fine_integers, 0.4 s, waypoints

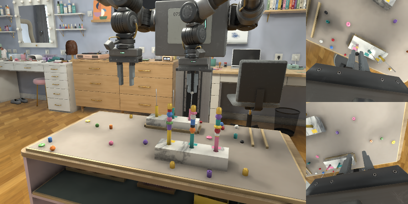R 543 -152 214, 0 0 -100, 0 -100 0, 32. L 421 72 177, 14 4 -99, 24 -97 0, 12. Base. Camera 1299 206 355, -92 -31 -25, -32 95 0
54255,-15210,21437,31396,53,-6,3154,42084,7219,17705,-30917,-3727,-2190,1152,0,0,0

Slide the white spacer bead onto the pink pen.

54237,-15217,21399,31397,52,-11,3154,42332,6977,13477,-30924,-3724,-2200,955,2,0,2
